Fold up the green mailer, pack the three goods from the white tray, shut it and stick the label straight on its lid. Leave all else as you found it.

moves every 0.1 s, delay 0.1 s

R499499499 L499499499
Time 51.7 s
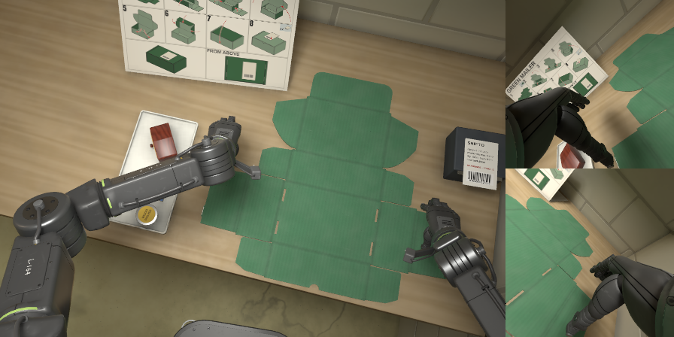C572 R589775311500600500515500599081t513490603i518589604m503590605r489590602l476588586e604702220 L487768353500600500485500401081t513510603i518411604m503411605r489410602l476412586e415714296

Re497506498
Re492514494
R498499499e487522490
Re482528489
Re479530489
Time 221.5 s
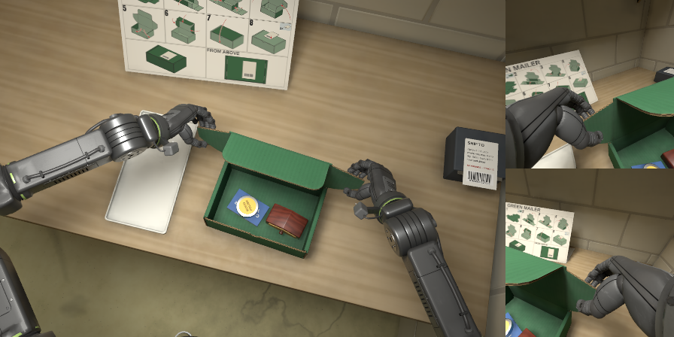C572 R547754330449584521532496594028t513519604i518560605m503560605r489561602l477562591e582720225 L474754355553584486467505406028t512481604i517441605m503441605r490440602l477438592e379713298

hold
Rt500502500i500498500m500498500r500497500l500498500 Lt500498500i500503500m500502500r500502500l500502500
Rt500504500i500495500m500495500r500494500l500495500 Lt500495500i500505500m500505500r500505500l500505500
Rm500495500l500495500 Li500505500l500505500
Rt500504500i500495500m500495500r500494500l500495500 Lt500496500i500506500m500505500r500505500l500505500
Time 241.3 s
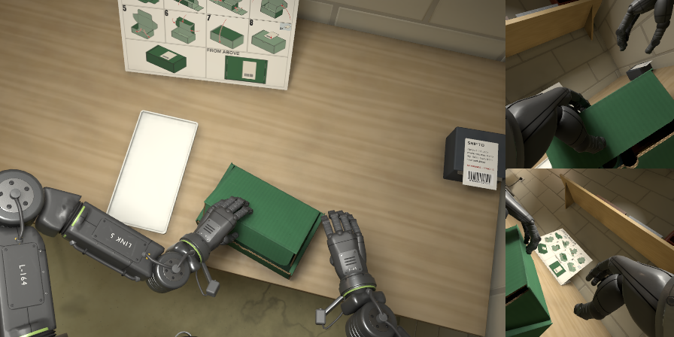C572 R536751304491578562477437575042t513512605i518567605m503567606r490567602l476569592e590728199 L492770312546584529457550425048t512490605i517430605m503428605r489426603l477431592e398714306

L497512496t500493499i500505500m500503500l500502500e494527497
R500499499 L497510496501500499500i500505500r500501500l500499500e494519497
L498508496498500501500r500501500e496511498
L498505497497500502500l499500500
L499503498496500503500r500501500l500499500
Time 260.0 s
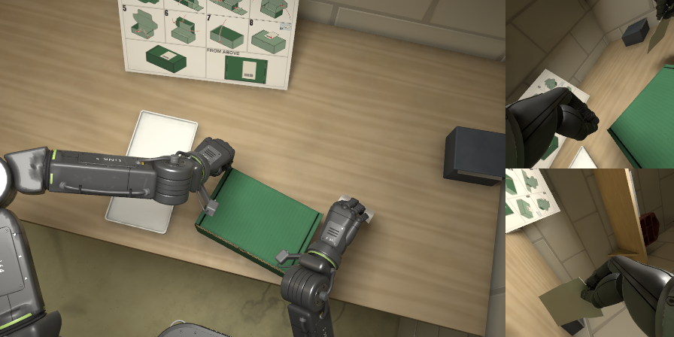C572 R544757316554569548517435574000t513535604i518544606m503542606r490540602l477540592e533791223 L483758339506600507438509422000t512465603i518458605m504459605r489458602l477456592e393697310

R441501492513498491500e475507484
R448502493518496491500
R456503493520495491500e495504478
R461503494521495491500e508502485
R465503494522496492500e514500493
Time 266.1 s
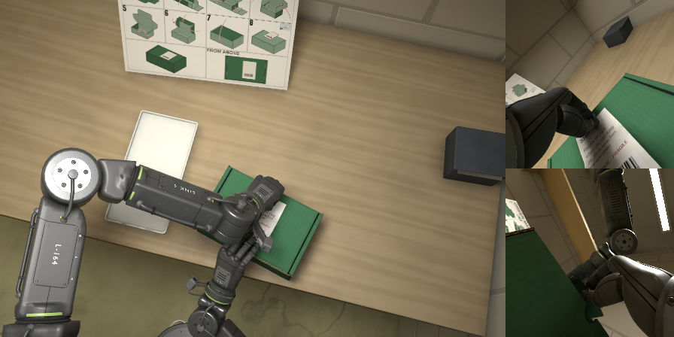C572 R495778308557519580492404528000t513535604i518544606m503542606r490540601l477540592e525795211 L509782327506600507439510422000t511460602i518461604m504459604r489458602l477456592e422711317

Rt500499500i500501500m500501500r500501500
Ri500502500m500502500l500502500
Rt499499500i500503500m500503500r500503500l500503500 Lt505475486i498513493m500507497
Rt499499499i500503500m500503500r500503500l500503500 Lt503483491i499508496m499504498
Rt499495500i500506500m500507500r500507500l500506500 Lt501492496i500503499m498502500
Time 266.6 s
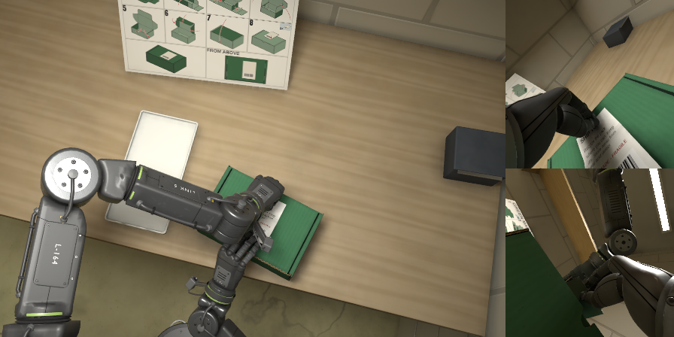C572 R495776308557519580492404528000t514532605i517545606m503544606r490542602l477541592e525795211 L509782327506600507439510422000t511460602i518461604m504459604r489458602l477456592e422711317

Rt499493500i500506500m500508500r500507500l500512500 Lt503482490i498509496m499505499
Rt499492500r500508501 Lt503480488i497509496m501505498
Rm500503500 Lt505478487i498512494m501506498
R500499498t498495500 Lt507474484i501515492m502507497
R495497488 Li500516492m502508497
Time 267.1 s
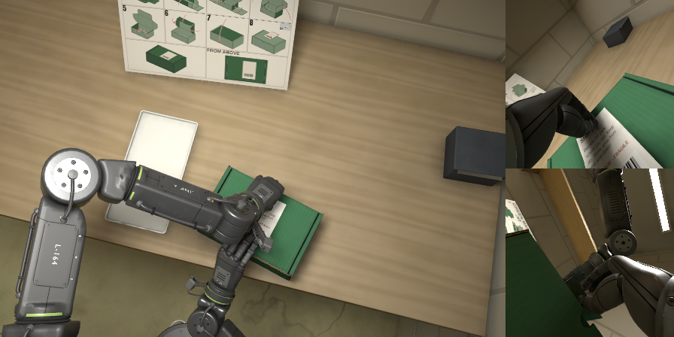C572 R495776308557519580492404528014t514525604i518552606m503552606r490550602l477553592e525795211 L509782327506600507438510422000t509459602i515461604m502459604r489458602l477456592e422711317

R488495476t498498500 Lt507474484m502508497
R485493465t498501499
R485493460t498504499e489500465 Lt505482490i499509495m501505498
R493495460t499503499e494499462 Lt504487494i499507497m502503499
R500497460t500503500e496496457 Lt504485492i499508496m502504499
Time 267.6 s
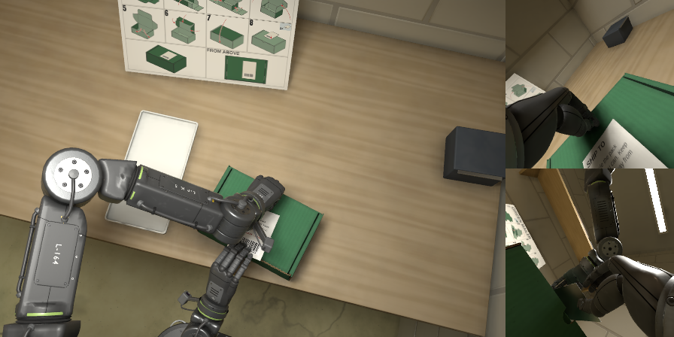C572 R491775298557519580492404528018t511521604i518552606m503553606r490552602l477554592e523795204 L509782327506600507438509422000t511457601i517462604m502460603r489458602l477456592e422711317

R508498461500500500500t500503500e501493454 Lt506475484i498515492m501508496
R512499463t501503500e500490452 L500504499t504481489i497510494m500507497
R510499474e500492465 L500499499t505479487i498512493
L498494497t503484491i499509496m500505498
R502500496 L492493486t503487492i499507497m501505499
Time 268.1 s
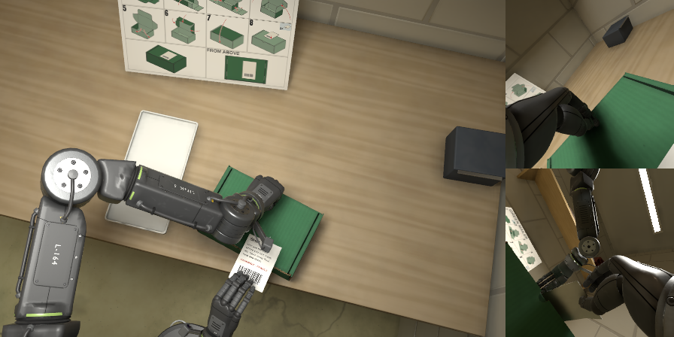C572 R493774282557520580492405529014t512525604i518552606m503553606r490552602l477554592e523792185 L509782327506600507438509422000t511456601i518463604m503459604r489458602l477456592e422711317

L486494476t502495497i501503499m501503499e492495500
Rt501500501 L487499476t501505501i502498501m501501501e494497500
L492504486t499506502
L498508494t499504501
Rt501499500 L500509499
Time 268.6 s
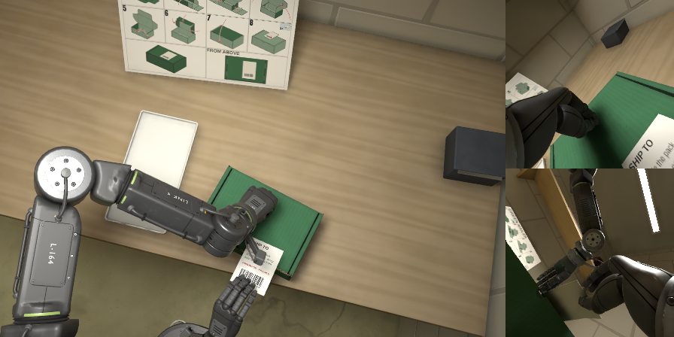C572 R494774281557519580492405529014t512526604i518552606m503553606r490552602l477554592e523792184 L505780321506600507439509422000t512458601i520461604m503459605r489458602l477456592e420710317

L500506499t498503501i501499501m500499500
Lt498503500
L500499499
L499493497i501498501
L493492487t497503500
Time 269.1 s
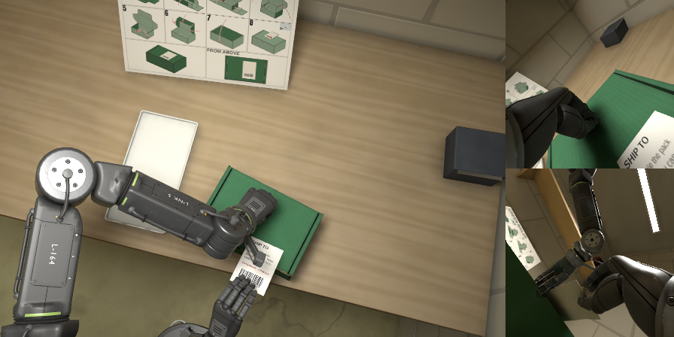C572 R494774281557519580492404529015t513525605i518552606m503553606r490552602l477554592e523792184 L505782320506600507438509422000t512459601i520461605m503460604r489458602l477456592e420711317

Rt499500500 L487494476
L487500477i501498501e496499500
L493505486t497504501
L498509495i502497501
L500510498
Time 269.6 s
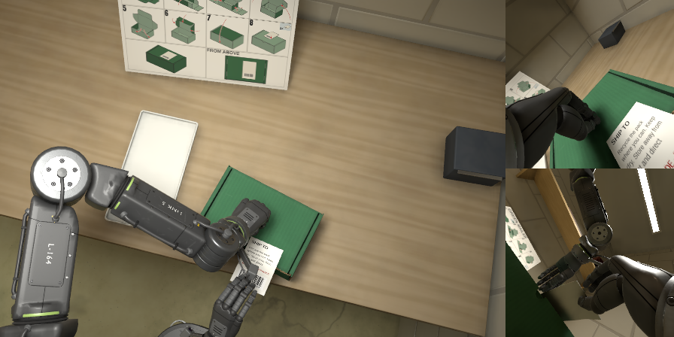C572 R493774281557519580492404529015t513525605i518552606m503553606r490552602l477554592e523792184 L501781314506600507438509422000t512459600i520460605m503460605r489458602l477456592e418710317

L500507499
L499504499t496503500
L499499499
L498493497
L493492487
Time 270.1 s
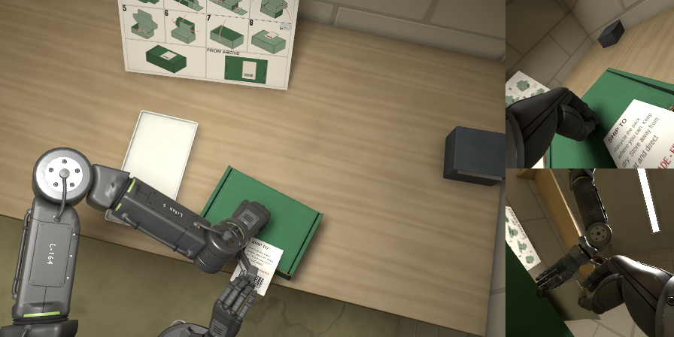C572 R494774281557519580492404529015t513525605i518552606m503553606r490552602l477554592e523792184 L501782313506600507438509422000t512460600i521460605m503460604r489458602l477456592e419711317

Rt500500499 L488493477t496503501e499495499
L489500478
L493505486
L498509495
L500510499
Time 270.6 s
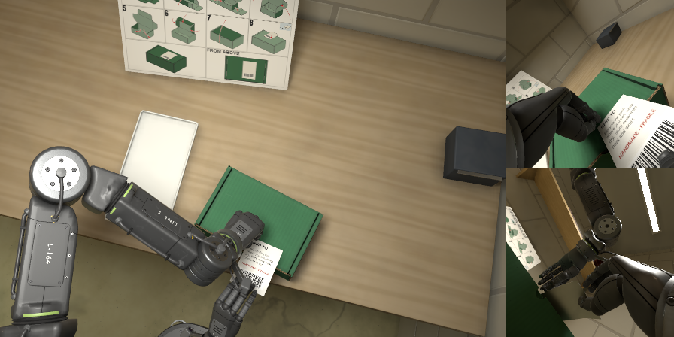C572 R493774281557519580492404529015t513525604i518552606m503553606r490552602l477554592e523792184 L498781307506600507438509422000t512460600i522458606m503460604r489458602l477456592e418710317

hold
Rt500500501 L499504499
L499497499i500499500m500499501
Rt500501501 L499491499
L500490499i499500500
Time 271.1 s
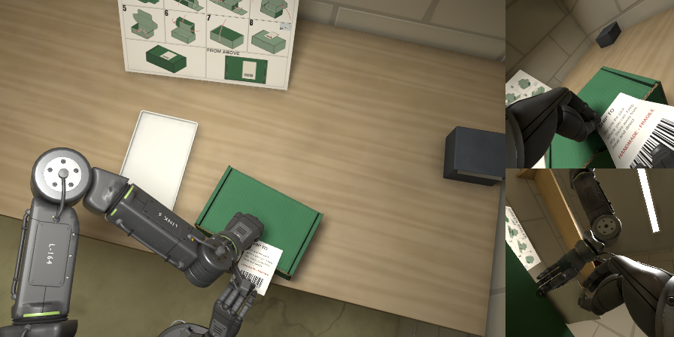C572 R494774281557519580492404529015t513524604i518552606m503553606r490552602l477554592e523792184 L498782307506600507438509422000t512460600i522458605m503460604r489458602l477456592e418711317

Li500499500
hold
hold
L500499499
hold
hold
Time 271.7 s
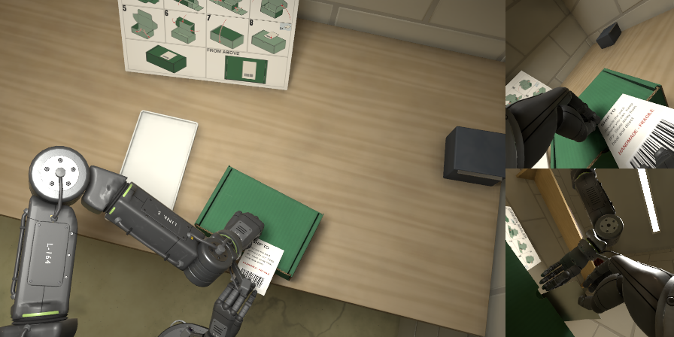C572 R494774282557519580492405529014t513525605i518552606m503553606r490552602l477554592e523792184 L498780307506600507438509422000t512461600i521460605m503461604r489458602l477456592e418710317

Rt500500499
R499499499
hold
Rt500499500
Lt495502500
hold
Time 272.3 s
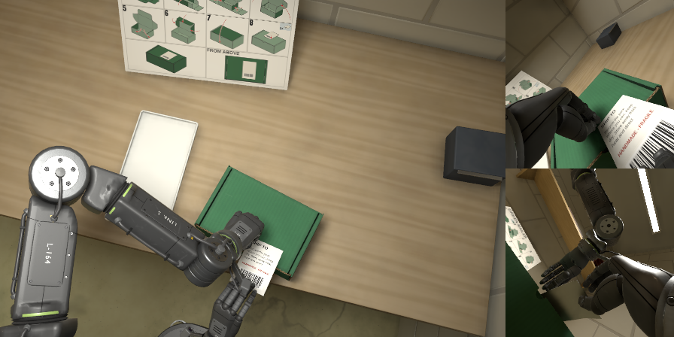C572 R493774282557519580492404529015t513525604i518552606m503553606r490552602l477554592e522792184 L498780307506600507438509422000t512461600i521460605m503461604r489458602l477456592e418710317

Li501498501
Lt495502500
Rt500492500i500506500m500506500r500507500l500506500 L500490502t495505501i501497501m499496501r500498500l499498500
Rt500486500i500511500m500511500r500508500l500509500 L502473506t495514502i502491502m499491502r500492501l499492501e495480497
Rt500485500r500509500l500509500 L499460512t495523502i501481503m499478503r500484501l499483500e487471495
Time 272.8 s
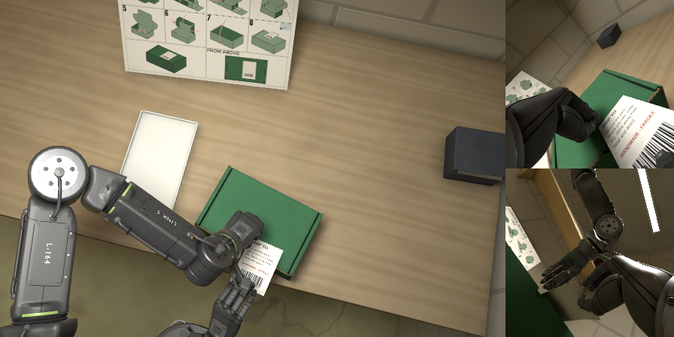C572 R493774282557519580492404529021t513521604i518555606m503555606r490555602l477557592e522792184 L498778307506600507438509422000t512461600i522457606m503460604r489457602l477455592e417709317

Rt500488500r500506500l500506500 L492455520t496524501i501481502m499481501r500481500l500482500
L481460526t500515500i499484500m501489499r500487499
R499500499 L472467531t502507501i498490499m501493499r500493499l501493499
L465475533t502501501i498493498m501496499
Rt500501500 L461481533t502499501i498497498e450492486
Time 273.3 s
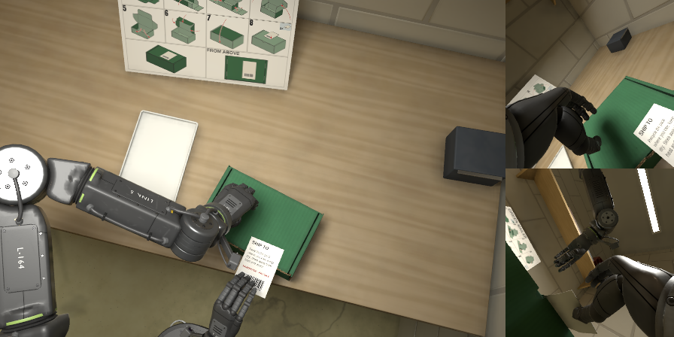C572 R493774281557519580492404529044t512507604i518563606m503563606r489563602l477565592e522792184 L492762317506600507438509422036t508487602i521437608m503438606r489437602l477436592e406699314

Rt500502500 L459486533t502499501i498500499
Rt500504500 L458490533t502499501
Rt500504500 L466493527
Rt500504500 L479496517i499501499
Rt500504500 Lt501499500
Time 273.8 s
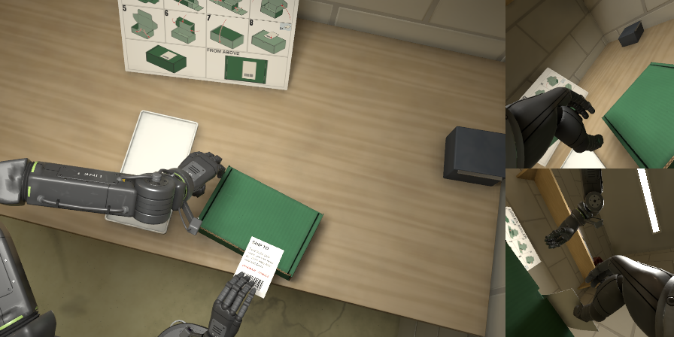C572 R493774281557519580492405529040t513510604i518563606m503563606r489563602l477565592e522792184 L475757331506600507438509422036t511485604i519436606m503437605r489437602l477435592e385698308

Rt500504500
hold
Lt501500501
hold
hold
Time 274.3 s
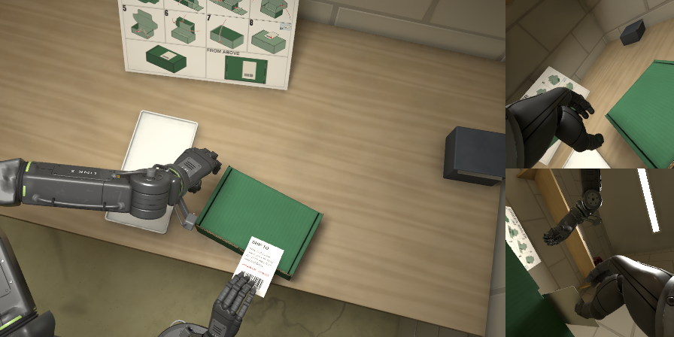C572 R493774282557519580492405529036t513515604i518563606m503563606r489563602l477565592e522792184 L474757332506600507438509422035t512485604i518437605m503437605r489437602l477435592e383699307

Ri500494499m500494499r500494500l500496500 L519507502t501495500i500505500m500505500r500505500l500506500
R501501499 L537514506
Ri500494500m500494500r500494500l500496500 L553520509t500495500i500505500m500505500r500505500e556503521
R502502499i500496500m500495500r500494500l500496500 L554520509t500496500i500505500m500505500r500505500l500505500
Ri500496500m500495500r500494500l500495500 L539514506t500496500i500505500m500505500r500505500l500505500
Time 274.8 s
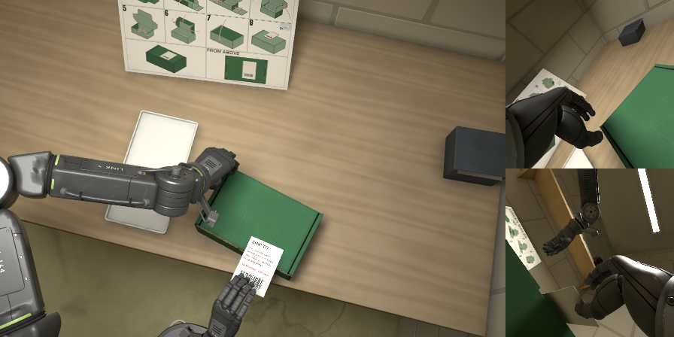C572 R493774282557519580492405529030t513515604i518557605m503557605r489557603l477561592e522792184 L486761335505600506438508422026t513480605i518442605m503442605r489442602l477440592e393699311

R500502498i500495500m500495500r500494500 Lt500496500i500505500m500505500r500505500l500505500
Ri500496500m500495500r500494500l500495500 Lt500496500i500505500m500505500r500505500l500505500
Rt500499500i500496500m500495500r500494500l500495500 L500499499t500496500i500505500m500505500r500505500l500505500
R500501499i500495500m500495500r500494499l500494500 Lt500495500i500505500m500505500r500505500l500505500
Rm500495500r500494499l500494500 Lt500495500i500505500m500505500r500505500l500505500
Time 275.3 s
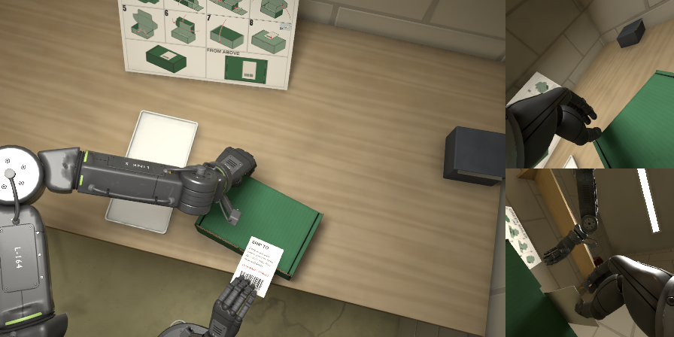C572 R493775281557519580492404529023t513515604i518551605m503550605r489548603l477553592e523792184 L493764336506600507438509422012t513474605i518450605m503450605r489450602l477448592e404701314

Ri500495500m500495500l500494500 Lt500495500i500505500m500505500r500505500l500505500
Ri500495500m500495500l500494500 Lt500495500i500506500m500505500r500505500l500505500
Ri500495500m500496500l500495500 Lt500495500m500505500r500504500l500504500
Rt500506500i500499500m500499500r500497500l500495500 Lt500495500r500503500
Rt500511499i500498499m500500499 Lt500498499i499503499m500501499
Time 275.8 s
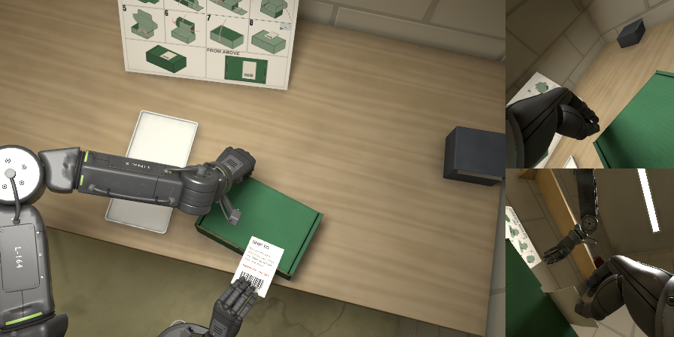C572 R493775281557519580492404529016t513514604i518544606m503543606r489543602l477544592e523792184 L493764336506600507438509422000t513467605i518457606m503457606r489457602l477455592e404701314

Rt501516497i500496497m501499498 Lt500493498i499505498m501502499
Rt501515496i499495497m501498498 Lt501488495i499507497m501503498
R500499499t501510497 Lt501489496m500503499
Rt501508498i500495499m500496499r500498500l500498500 Lt501496499i500503499m500501500
Rt500506499
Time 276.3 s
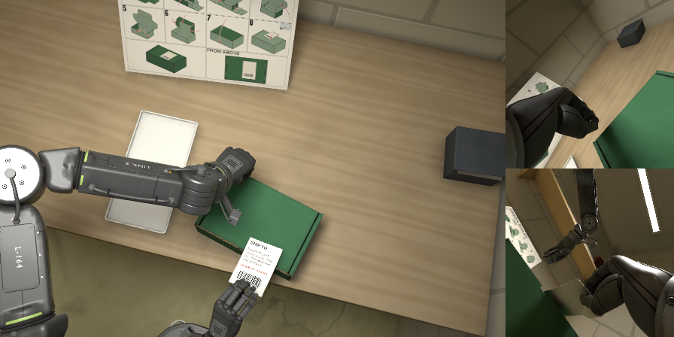C572 R493775281557519580492405529000t513530602i517540603m504541603r489540602l476542592e523792184 L493764336506600507438509422000t512464604i518458605m503459605r489458602l477456592e404701314

R500493501499501501500t500506499i500493499m500496500
R499481505498502503500t500508498i499493498m500496500
R499474513498503505500t500509497i499493497m500496499
R498477523499504506500t501511497i499492497m500495499
R499484531501505505500t501512497 L500500499
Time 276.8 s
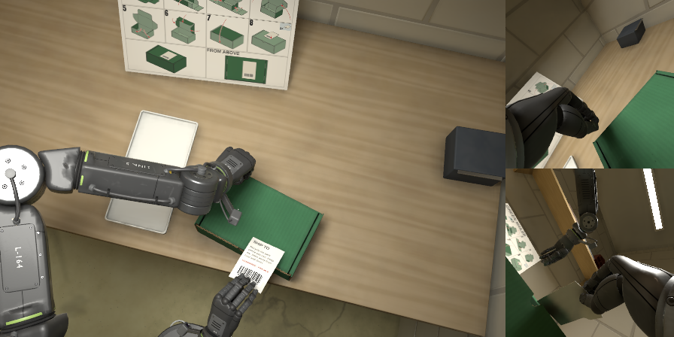C572 R493769284558523578497405531000t513529603i518538604m503538605r489538602l476540592e519792184 L493764336506600507438509422000t512465604i518457606m504459605r489458602l477456592e404701314

R500491536501505504500
R501495538501504503500t501513496i497492496
R502497538502504503500i496491496
R503501536502503503500m501495497
R505508533e497501532
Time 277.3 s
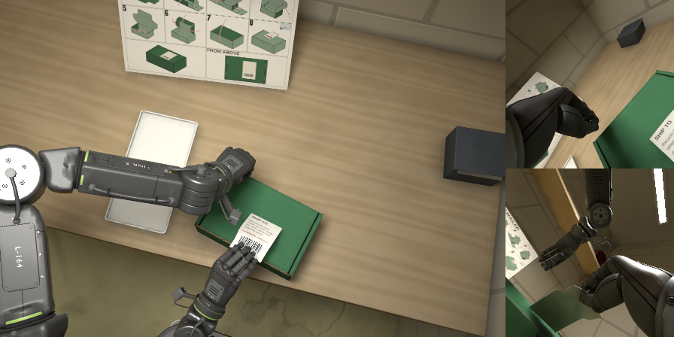C572 R494766300562525574504404529000t513529604i519538604m503538605r489538602l476540592e509795198 L493764336506600507438509422000t512465604i518457606m504459605r489458602l477456592e404701314

R505514526e503500524 L505502497
R504519516e506500515 L514508494
R502521506 L523514490
R500521499 L527517488
R499517496 L523514490
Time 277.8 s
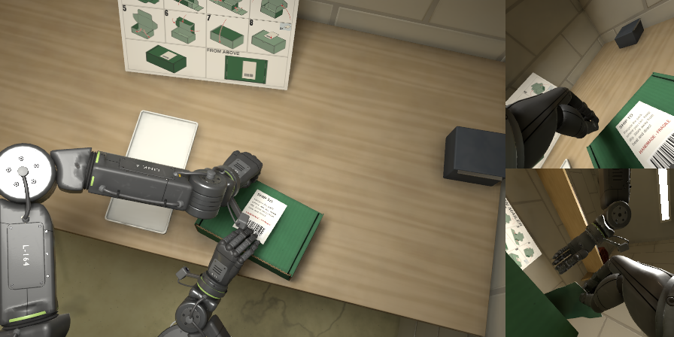C572 R495773309563525574506404528000t513529604i518538604m503538605r489538602l476540592e509795207 L498767334506600507438509422000t512465604i518457606m504459605r489458602l477456592e408702315

R499510496 L514509493
L506503497
hold
L500499499
hold
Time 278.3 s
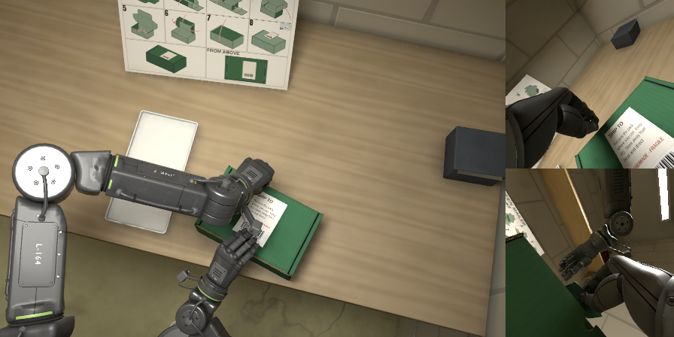C572 R494777308563525574505404528000t513529604i518538604m503538605r489538602l476540592e510795206 L503771333506600507438509422000t512465604i518457606m504459605r489458602l477456592e414705316

L502501497
R500499499500499500500 L511513488
R500499498500498500500 L519525480
L518527480
L511521487e515513501
L503514494i500503499e509507500
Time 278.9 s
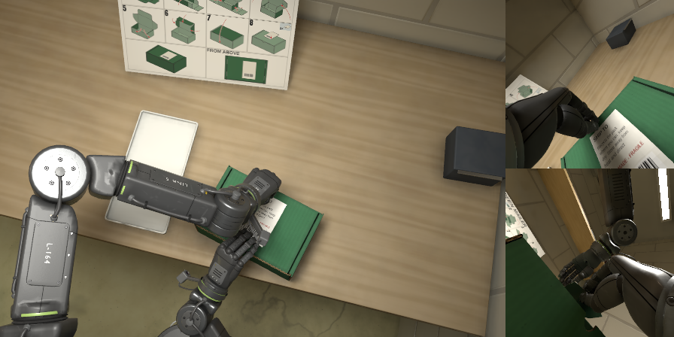C572 R494777308562526574505404529000t513529604i518538604m503538605r489538602l476540592e510795206 L507776329505600507438509422000t512465604i518457606m504459605r489458602l477456592e420709317

L500511498
L499511498
L499510498
L499509498t501494498i499505498m500502499
Lt502490496i499507497m500503498
